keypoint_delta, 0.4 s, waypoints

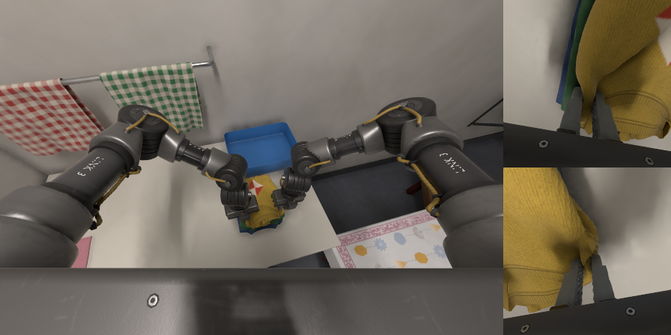R 122 703 285, -9 100 -2, 96 9 25, 13. L -23 701 247, 12 99 3, 96 -12 25, 13. Base. Head 0 56. Camera 760, 0 83 56, 100 0 0

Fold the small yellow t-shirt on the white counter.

R497502499512500503494498498 L501502500496500500506499502 B500500500
